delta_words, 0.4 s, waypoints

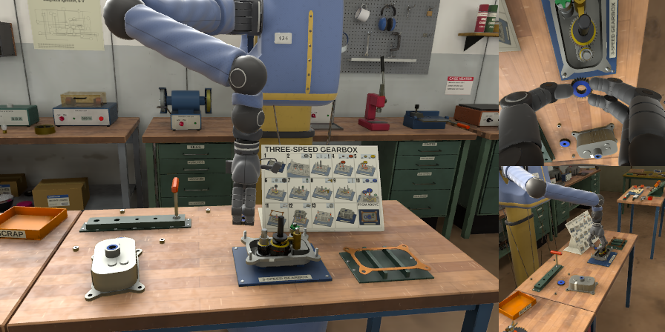R -2 422 868, -1 100 0, -6 0 -100, 24, tips 0 -26 159, 15 21 160, -15 21 160. Base. Camera 552, 1 31 95, 100 -2 0

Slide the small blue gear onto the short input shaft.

R right 31 down 4 near 7 ccw 1 close 14t500511495i500492496m500491496 B500500500
